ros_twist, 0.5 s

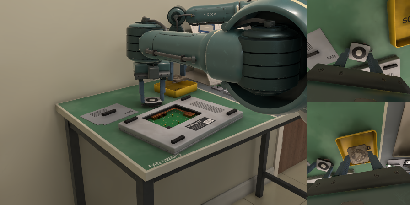R 598 -181 63, 0 0 -100, 0 -100 0, 54. L 564 -22 28, 0 0 -100, -56 -83 1, 54. Base. Camera -198 721 425, 66 -65 -36, -71 -71 -2

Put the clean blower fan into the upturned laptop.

right_twist: {linear: {x: 0.000, y: 0.000, z: 0.000}, angular: {x: 0.00, y: 0.00, z: 0.00}}
right_gripper: {position: 0.050}
left_twist: {linear: {x: -0.059, y: 0.029, z: 0.064}, angular: {x: 0.00, y: 0.00, z: 0.25}}
left_gripper: {position: 0.050}
cmd_vel: {linear: {x: 0.000, y: 0.000}, angular: {z: 0.000}}
